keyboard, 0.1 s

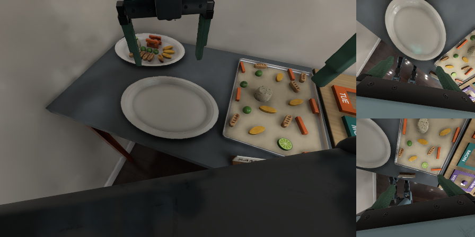R 276 138 168, -1 100 1, 99 0 14, 110. L -18 159 247, 0 100 0, 99 0 16, 110. Base. Head -9 58. Camera 410, 0 85 53, 100 0 0

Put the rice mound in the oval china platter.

R> d6 w2 e1
